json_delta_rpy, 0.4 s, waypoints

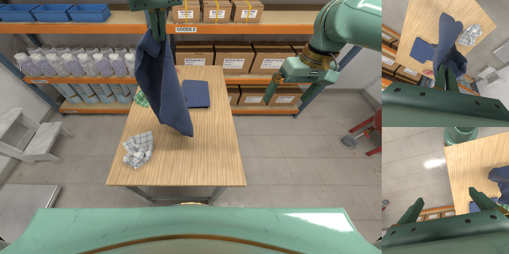R 427 -299 1222, 0 0 -100, -2 100 0, 110. L 512 84 1368, 24 9 -97, -38 93 -1, 5. Base. Head 0 55. Camera 96 0 1534, 57 0 -82, 0 -100 0

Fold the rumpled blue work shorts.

{"right": {"position": {"x": -0.2, "y": 0.2, "z": 0.1}}, "left": {"position": {"x": -2.2, "y": -2.2, "z": 1.3}, "rotation": {"roll": 0.0, "pitch": 0.1, "yaw": 3.3}, "grip": 0.00}, "base": {"forward": -0.1, "left": 0.0, "turn_left": 0.0}, "head": {"pan": 0.1, "tilt": 0.0}}
